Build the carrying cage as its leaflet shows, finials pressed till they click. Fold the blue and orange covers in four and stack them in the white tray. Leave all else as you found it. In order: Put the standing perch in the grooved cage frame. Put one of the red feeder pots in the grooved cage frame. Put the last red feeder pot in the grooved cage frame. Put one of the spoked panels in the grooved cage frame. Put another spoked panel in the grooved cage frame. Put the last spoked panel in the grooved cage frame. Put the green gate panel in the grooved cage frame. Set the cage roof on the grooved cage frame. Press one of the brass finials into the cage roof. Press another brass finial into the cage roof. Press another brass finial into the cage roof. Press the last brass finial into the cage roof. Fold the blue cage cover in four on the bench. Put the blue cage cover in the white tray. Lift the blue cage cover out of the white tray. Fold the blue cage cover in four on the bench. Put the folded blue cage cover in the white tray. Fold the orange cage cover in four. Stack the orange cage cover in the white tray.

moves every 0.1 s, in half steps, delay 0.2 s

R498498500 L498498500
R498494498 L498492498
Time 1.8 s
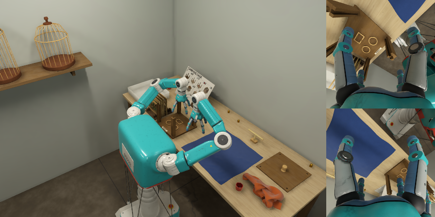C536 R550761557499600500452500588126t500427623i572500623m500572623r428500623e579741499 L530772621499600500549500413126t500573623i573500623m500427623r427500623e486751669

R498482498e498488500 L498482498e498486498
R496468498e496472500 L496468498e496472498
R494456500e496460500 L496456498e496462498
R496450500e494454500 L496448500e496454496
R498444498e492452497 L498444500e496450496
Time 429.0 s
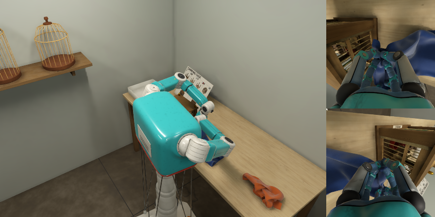C536 R538804600465577554530455584003t500497623i506500623m500514621r487500623e583756504 L562803616477591535594530484005t500508622i509500621m500490623r490500623e525726643

hold
hold
R502494494498500498500 L500492496
R505488490494500496500 L502488494496500498500
R507484486490500493500 L507484490492500496500
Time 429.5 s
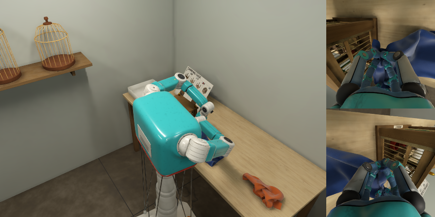C536 R537805600465577554530454584003t500497623i506500623m500514621r487500623e583755504 L562804616477591535594530484005t500508622i509500621m500490623r490500623e525726643

R509480483488500493500 L507480488492500494500
R511480481488502493500 L507478486492500494500
R511480481488500493500 L509478487490500493500
R511480483488500493500 L509480487490500493500
R509480483488500493500 L509480489490500495500
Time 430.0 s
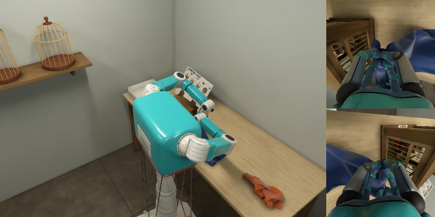C536 R541801596470583547528461588003t500497623i506500623m500514621r487500623e586750505 L564800613481594529595524483005t500508622i509500621m500490623r490500623e523724645

R511482481489500491500 L509480487490500495500
R511484481489500491500 L511482483490500493500
R511486481488500493500 L513484481490500493500
R511488481488500493500 L513486481492500494500
R513490479488500493500 L513488479492500494500
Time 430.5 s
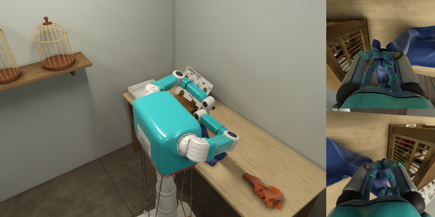C536 R544797591476590538525468591003t500497623i506500623m500514621r487500623e589745506 L567796609487597520597517481005t500508622i509500621m500490623r490500623e522722646

R511492477488500493500 L515490477490500493500
R511492477486500493500 L515490477490500493500
R513492479487500491500 L517492477490500493500
R513492479489500491500 L518494475492500494500
R511494479488500493500 L518496475492500496500
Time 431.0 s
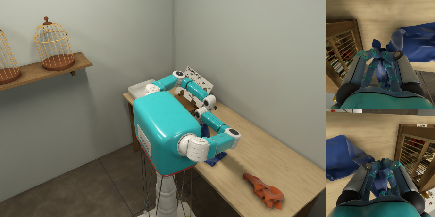C536 R548796585482595527523477595003t500497623i506500623m500514621r487500623e591741506 L572794603492599512597510480005t500508622i509500621m500490623r490500623e524723645

R513496477488500493500 L518498475492500496500
R513498477488500493500 L518502475494500496500
R516500475488500493500 L516504475496500496500
R518504473488500493500 L516506475496500496500
R518506471488500493500 L517508477496500498500
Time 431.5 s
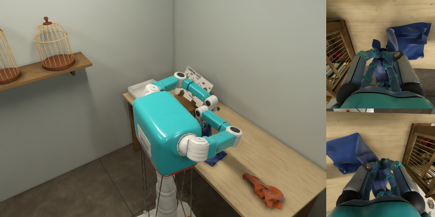C536 R553795579489598517522485596003t500497623i506500623m500514621r487500623e593738506 L577794597496600506598505479005t500508622i509500621m500490623r490500623e527725642

R520508471487500491500 L517510477496500498500
R520510469487500491500 L515510477
R518510469488500493500 L515508477498500498500
R516508473490500493500 L513506479496500498500
R513508477490500495500 L511506483
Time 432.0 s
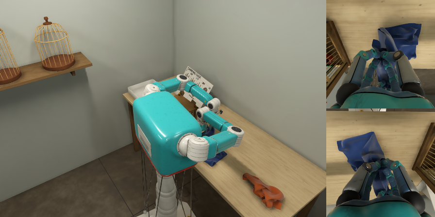C536 R559798571497600505521495598003t500497623i506500623m500514621r487500623e595737504 L582797590498600502598502479005t500508622i509500621m500490623r490500623e531728638

R511504483492500496500 L509504489498500498500
R507502488 L507502490
R502500494498500498500
hold
hold
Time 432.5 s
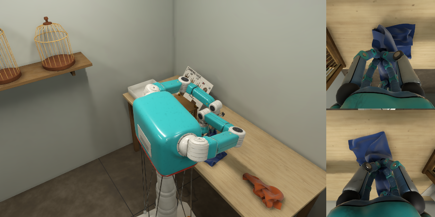C536 R562800567500600500521499598003t500497623i506500623m500513621r487500623e596737503 L584799586499600500598501479005t500508622i509500621m500490623r490500623e533729635

hold
hold
hold
B500500503
B500500515
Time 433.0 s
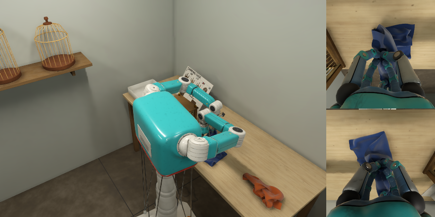C536 R562800567501600500521500598003t500497623i506500623m500513621r487500623e596737503 L584799586499600500598501479005t500508622i509500621m500490623r490500623e533729635

B500500532
L496498502500498498500 B500501548
R494498500 B500502558
L500498502 B500504563
B501506564
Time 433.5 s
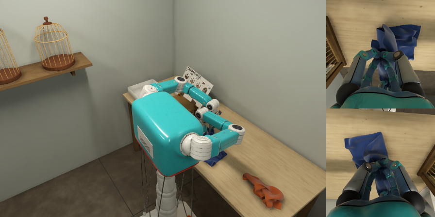C536 R556800573501600500508500600003t500497623i506500623m500513621r487500623e597737514 L575799595500600500600500492004t500508622i509500621m500490623r490500623e518729638

B501508556
B500511542
B500513526
hold
R500496496 L500496498
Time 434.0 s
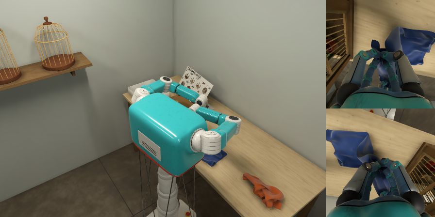C536 R547800581501600500491500600003t500497623i506500623m500513621r487500623e597737530 L562799606500600500600500509004t500508622i508500621m500490623r490500624e497729638

hold
hold
R498498498
hold
hold
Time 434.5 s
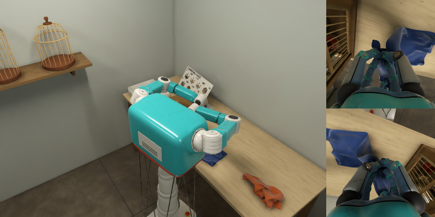C536 R546800581500600500490500600003t500497623i506500623m500513621r487500623e597737530 L561799606500600500599500510004t500508622i508500621m500490623r490500624e496729637

R498496502502502502500 L500496500502502502500 B500500500
R496496508506504504500 L500496504506504504500
R491494511510506507500 L500496506508506504500
R493494514511506509500 L502496506508508506500
R495494516511508511500 L503498510509508509500
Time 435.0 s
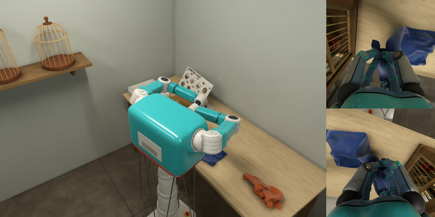C536 R545800582498600503492497600003t500497623i506500623m500513621r487500623e597737530 L560799607498600503600502508004t500508622i508500621m500490623r490500623e497729636

R493494516511508511500 L503496508510508507500
R491494515511508509500 L502494506510508507500
R491494515511508509500 L499494508510508507500
R491494515513508509500 L501496508510508507500
R491496515513508511500 L503498508511508509500
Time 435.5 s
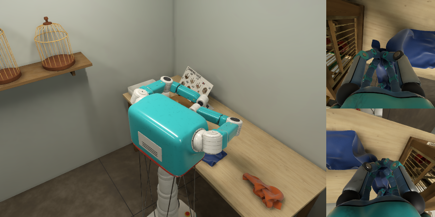C536 R543799587490599514500486599003t500497623i506500623m500513621r487500623e599740528 L561798610491599511600509501004t500508622i508500621m500490623r490500623e502727634

R491496515511506511500 L501496508511508509500
R491494515511506509500 L501496508510508507500
R491494515511508509500 L501496508510508507500
R491496515511508509500 L501498508509508509500
R491498515513508511500 L499502508509508509500
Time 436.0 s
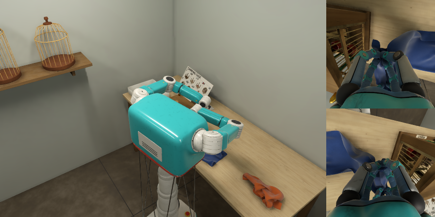C536 R541798592483595525508476597003t500497623i506500623m500513621r487500623e600743525 L562798613486597521599516495004t500508622i509500621m500490623r490500623e507725631

R491502513513506511500 L497508510510508507500
R489510515511506509500 L495516512510508507500
R489520515511506511500 L493524514509506509500
R489528513511506511500 L491532513509506509500
R491534511511506511500 L493536514507506508500
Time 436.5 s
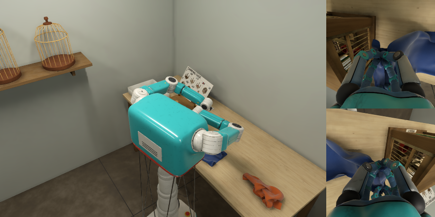C536 R539800597476590537517467593003t500497623i506500623m500513621r487500623e599749522 L562801616480593530597524489004t500508622i509500621m500490623r490500623e510727629

R489536513513504511500 L493538512508506506500
R489538513513504511500 L491538511508506506500
R489542511511504511500 L493536510506504504500
R489544509509504509500 L493538510504502504500
R491544509508504506500e480524493 L494540508502502502500
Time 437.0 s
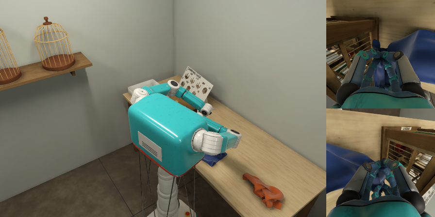C536 R536809601469582547526459588003t500497623i506500623m500513621r487500623e596758518 L560811620476589538594532486004t500508622i509500621m500490623r490500623e512732625

R492544507e480518497 L494538508502502500500
R494546508e478518501 L496538506
R494546506e478518501 L496538504
R496540504e480514501 L496534504
R496532504e482510501 L496528502
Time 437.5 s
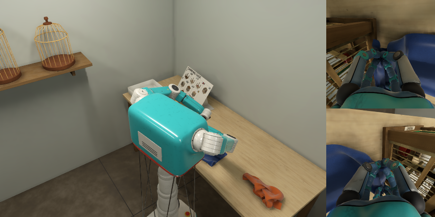C536 R534822604467579551529457585003t500497623i506500623m500513621r487500623e591764517 L559823622475588539593533486004t500508622i509500621m500490623r490500623e512739622

R498524502e486508499 L498520502
R498518500e490506499 L498514502
R498508500e494502500 L498506500
Re498502500
hold
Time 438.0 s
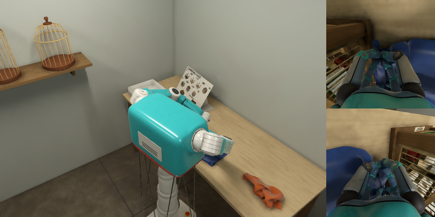C536 R534830604467579551529457585003t500497623i506500623m500513621r487500623e587766518 L558829623475588539593533486004t500508622i509500621m500490623r490500623e512743620

hold
hold
L500496500
R500498498502500500500t500522483i471500476r531500477 Lt500481487i475500481m500529477r531500476
Rt500512490i481500485m500483489r522500485 Lt500489492i484500488m500520485r521500484
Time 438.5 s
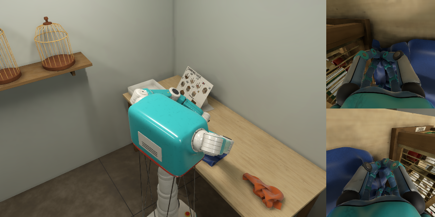C536 R533830604467579551529457585003t500497623i506500623m500513621r487500623e587766518 L558829622475588539593533486004t500508622i509500621m500490623r490500623e512743620

Rt500490500i503500497m500500499r502500496 Lt500506499i503500498m500499496r500500496
Rt500477501i519500500m500513502r487500500 Lt500518501i517500502m500484500r484500499
Rt500480500i522500501m500515502r485500500 Lt500520502i519500503m500481501r482500500
Rt500481500i522500502m500515503r485500502 Lt500516502i518500503m500481502r481500501
Rt500492499i510500501m500507501r493500501 Lt500506501i508500501m500491501r491500501
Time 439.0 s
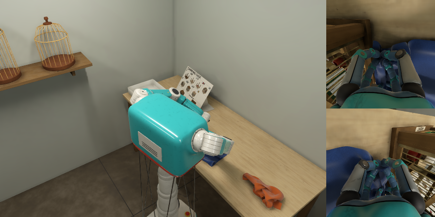C536 R534830604467579552529456585023t500483624i515500621m500519622r482500622e587766517 L558829623475588539593533486022t500519622i516500621m500484621r484500622e512743620

Rt500497500i503500500m500502500 Lt500501500m500498500r497500500
Ri499500500m500499500 Lt500499500m500501500r501500501
Rt500503500i496500499m500495499r504500499 Lt500497499i496500499m500504499r503500499
Rt500506498i491500497m500490497r510500497 Lt500493498i490500497m500509497r508500498
Rt500508497i488500496m500487495r513500495 Lt500491497i487500496m500512496r511500496
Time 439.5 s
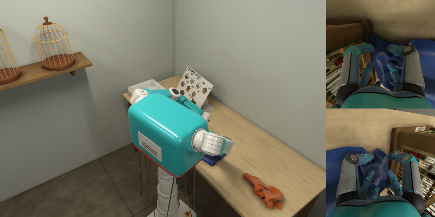C536 R534830604467579552529456585043t500472623i528500623m500528623r472500623e587766517 L558829623475588539593533486043t500528623i528500623m500472623r472500623e512743620

Rt500505498i493500498m500492497r508500497 Lt500494499i492500498m500508498r508500498
Rt500501500i498500500m500498500r502500500 Lt500505501i507500502m500494502r495500502
R500494496498500500500t500493503i509500504m500510504r489500504 L500494498t500507502m500491503
R509474479491496491500i509500503 L507476490494496496500
R514464471487494487500 L511464485492494494500r496500501
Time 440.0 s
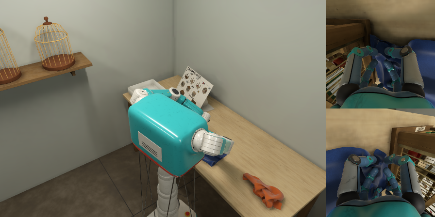C536 R534830604467579552529456585026t500479621i519500620m500518620r482500620e587766517 L558829623475588539593533486032t500523622i521500621m500478621r478500621e512743620

R509476481 L507476490494496496500
Rm500502500 L500492496498500498500
hold
hold
R511478477491494489500 L507478490494496494500
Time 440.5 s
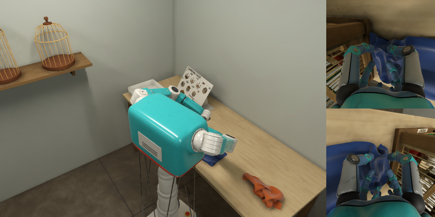C536 R536825600470584546524460588041t500472623i528500623m500527623r472500623e592763517 L560825620477591535595529486041t500527623i527500623m500473623r473500623e512740622

R521458457481490481500 L513460481489492489500
R527458454479484479500 L515460479487490487500
R525472455483480481500 L511472481489488487500
R527482458489474485500 L505482482491484489500
R527488460493468488500 L501488482492482494500
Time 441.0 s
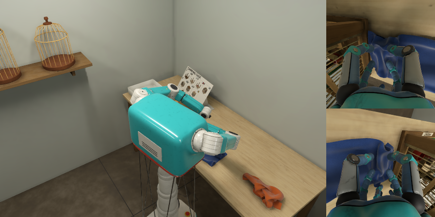C536 R541819592478592534512468594042t500472624i528500623m500528623r472500623e598755519 L563819617482595527597521490041t500527623i527500623m500473623r472500623e510736626

R529490460495466490500 L499492482494482494500
R531492460495466490500 L497492484496482494500
R532492462497464490500 L495492484496480494500
R532492464497464490500e529468490 L493490484494480494500
R534492466497466490500 L489492481495482492500
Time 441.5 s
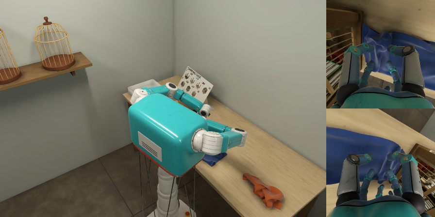C536 R549817581480595522480474594042t500472624i528500623m500528623r472500623e607748515 L563816612485597519599514505041t500527623i527500623m500473623r472500623e508737627

R534492466495466490500 L487494483495482492500
R532492466495464490500 L487494481494480494500
R534492468497464490500 L487492481494480494500
R536494472497466490500 L485494481496482494500
R534496474495466490500 L483494483496482494500
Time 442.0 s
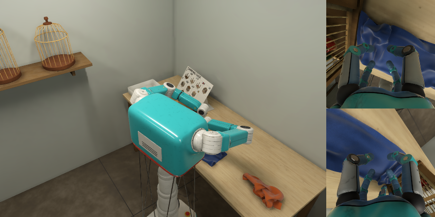C536 R560816571484598512445481581042t500472624i528500623m500528623r472500623e614741512 L560815607489599511597508525041t500527623i527500623m500473623r472500623e503737630

R531494478495464490500 L483496483494480494500
R531494480497466490500 L485496483494480494500
R529496482497466490500 L485496481494482494500
R527496486497466490500 L483496481494482494500
R527496490497466488500 L483496479494480494500
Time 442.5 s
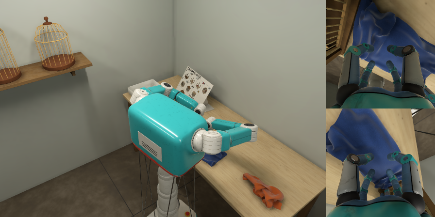C536 R568815566490599506423488562042t500472624i528500623m500528623r472500623e617735511 L557814603493600506592504539041t500527623i527500623m500473623r472500623e498739633

R524496496497464488500 L487496481497480492500
R520496499497464490500 L489498481496482494500
R518498503497466492500e495482516 L487498479496482494500
R516498507498466494500 L487498479498482496500
R515498509498464498500 L489498479498484498500
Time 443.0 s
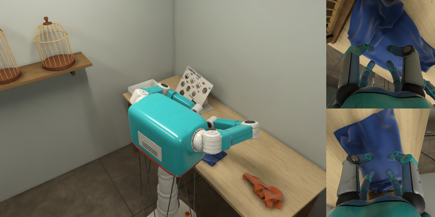C536 R575815564498600501406498534042t500472624i528500623m500528623r472500623e617730513 L554814598499600501584501555041t500527623i527500623m500473623r472500623e494741635

R517498511500462500500 L489498477500484500500
R519500515500464500500 L487500477500484500500
R519500517500464500500 L487502477500482500500
R517502519500464500500 L488502475500482500500
R515502519500464500500 L488504475500484500500
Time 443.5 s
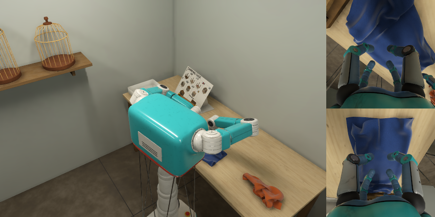C536 R580816568500600500400500501042t500472624i528500623m500528623r472500623e617729514 L551815592500600500574500567041t500527623i527500623m500473623r472500623e493744634

R515502519500462498500 L488504475500484500500
R515502521500462498500 L488504475500484500500
R515504521500464500500 L489504477500482500500
R513504523500464500500 L489504477500482500500
R511506523500464500500 L492504475500484500500
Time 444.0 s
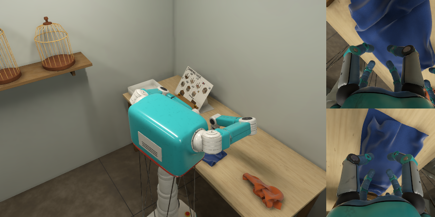C536 R584817574500600500406500467042t500472624i528500623m500528623r472500623e615729517 L548816586500600500562500578041t500527623i527500623m500473623r472500623e493748632

R507504522500464500500 L493506478500484500500
R505504520500462500500 L495506480500484500500
R503504518500462500500e485502517 L499506480500482500500
R497506518500464500500 L503504480500484500500
R495504520500464500500 L503504482500484500500
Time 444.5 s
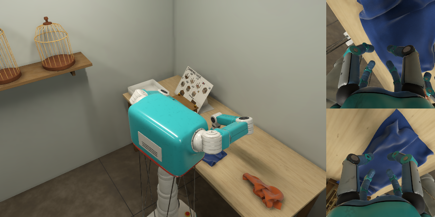C536 R587819580500600500422500437042t500472624i528500623m500528623r472500623e611731521 L546818580500600500549500587041t500527623i527500623m500473623r472500623e494752629

R491504519500464500500 L505506482500484500500
R489504523500464498500 L507506484500484500500
R486506527500464500500 L507506484500484500500
R486508531500462500500 L507506482500484500500
R484508531502462500500 L507508482500484500500
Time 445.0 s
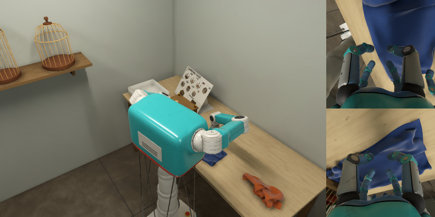C536 R585821586500600499447500415042t500472624i528500623m500528623r472500623e605734526 L548820576500600500535500593041t500527623i527500623m500473623r472500623e496756625

R482506533502464500500 L507508482500484500500
R482504531500468500500 L505506482500486500500
R487502519500478498500 L503502488500492500500
hold
hold
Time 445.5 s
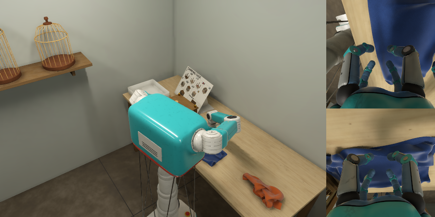C536 R581824594499600500477499403042t500472624i528500623m500528623r472500623e596737531 L550823571500600499522501597041t500527623i527500623m500473623r472500623e497759621

hold
L500498500e510484507
Le525460514
L500496498e535442516
Le539436513
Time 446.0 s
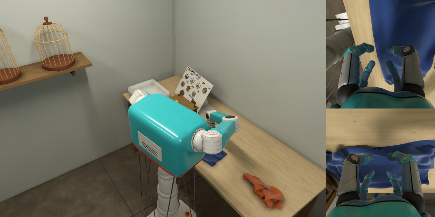C536 R580824594500600500479500402042t500472624i528500623m500528623r472500623e596737531 L550823571500600500522500598041t500527623i527500623m500473623r472500623e500755623

L500496498500500498500e540434509
Le538436502
Le538438496
Le530452494
hold
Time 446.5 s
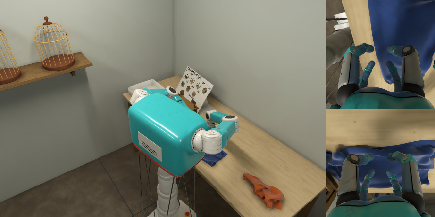C536 R581824594500600500479500402042t500472624i528500623m500528623r472500623e596737531 L550823571500600500522500598041t500527623i527500623m500473623r472500623e510738624

hold
R498498500 L498500498
R496508504 L498508498
R492516505 L498516496
R488520505 L498520496
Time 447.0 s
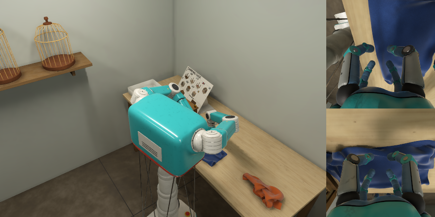C536 R581824595500600500479500402042t500472624i528500623m500528623r472500623e595738531 L550823571500600500522500598041t500527623i527500623m500473623r472500623e512736624

R488522505 L500522498
R490522505 L500522498
R490522505 L498522498
R488522505500500502500 L498522498500498500500
R490518505 L498520496
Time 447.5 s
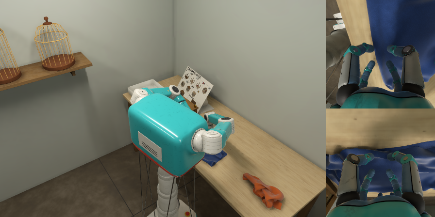C536 R578830596500600500479500402042t500472624i528500623m500528623r472500623e588743533 L550830571500600500522500598041t500527623i527500623m500473623r472500623e512740622

R494510504
L500502498
L500498500
hold
Ri501500501 L498498500
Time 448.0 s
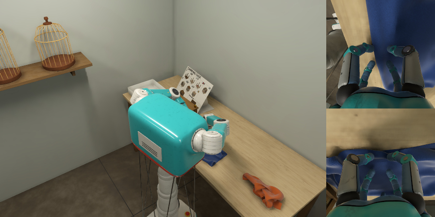C536 R576834597499600500479500402042t500472624i527500623m500528623r472500623e584746534 L550833570500600500521500598041t500527623i527500623m500473623r472500623e512743621

R498502498 L498502500
R498506498 L500508500
R498506498 L500512498
R500506498i503500501 L498512500
Ri501500500 L498508500
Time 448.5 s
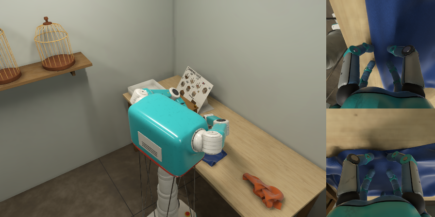C536 R576835597500600500479500402042t500472624i526500623m500528623r472500623e583746534 L550835571500600500521500598041t500527623i527500623m500473623r472500623e511744620

L498508500
L498506500500500502500t500501501
R500500500
R500502500 L498504500i501500501r499500501
hold
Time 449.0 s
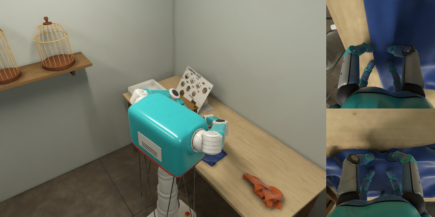C536 R576835597499600500479500402042t500472624i528500623m500528623r472500623e582747534 L551836571500600500521500598041t500527623i527500623m500473623r473500622e512744620

R500500500 Lt500502501
R500500500 L496504500
R498500498
hold
Lt500502501r498500502
